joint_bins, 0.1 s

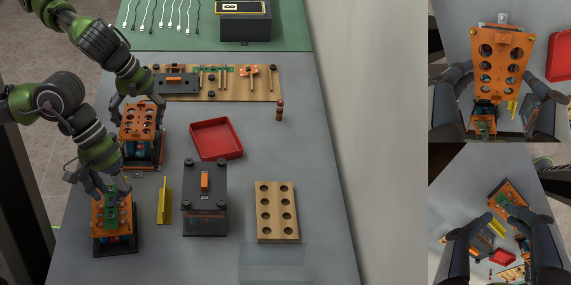R joints -7 -28 138 -17 -74 -154, 338 -221 172, 0 0 -100, -94 34 0, 23, tips 0 -20 145, 12 19 147, -12 20 147. L joints -43 -26 125 -32 -75 -125, 305 85 106, -1 -1 -100, 98 18 -1, 81, tips 0 48 145, 12 -50 147, -12 -50 147. Torso joints 783. Base. Camera 685 -898 1004, -14 71 -69, 98 19 0

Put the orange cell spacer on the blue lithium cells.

128 128 128 128 128 128 47 128 128 128 128 128 128 128 128 128 128 128 127 128 129 129 134 128 128 128 128 128 128 128 128 128 128 128 128 128
